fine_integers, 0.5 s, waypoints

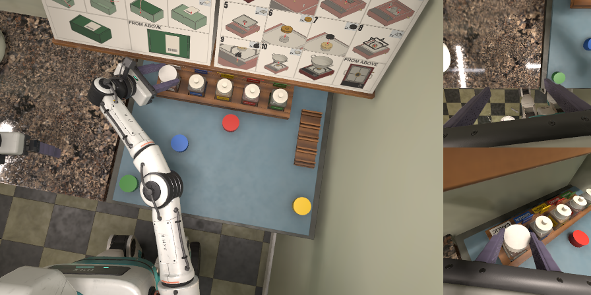R 719 -155 134, 47 -54 -70, -76 -65 0, 57. L 440 175 279, 0 0 -100, 0 -100 0, 128. Base. Camera 332 -328 1158, 15 0 -99, 2 -100 1
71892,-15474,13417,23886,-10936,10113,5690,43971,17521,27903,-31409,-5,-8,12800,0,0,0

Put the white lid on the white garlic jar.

71908,-15471,13218,23864,-10957,10136,6890,44003,17489,27893,-31417,-3,1,12800,-1,-4,-1
